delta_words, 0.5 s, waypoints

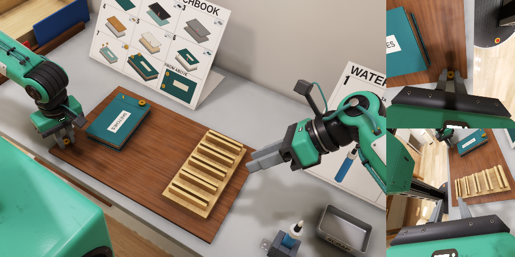R 162 556 398, -73 68 2, 39 39 84, 36. L -281 747 575, 0 100 1, -74 0 -67, 18. Base. Camera 771, 5 76 65, 100 -7 0

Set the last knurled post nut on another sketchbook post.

R right 1 L right 2 up 11 away 2 tipaway 0 close 2 B500500500
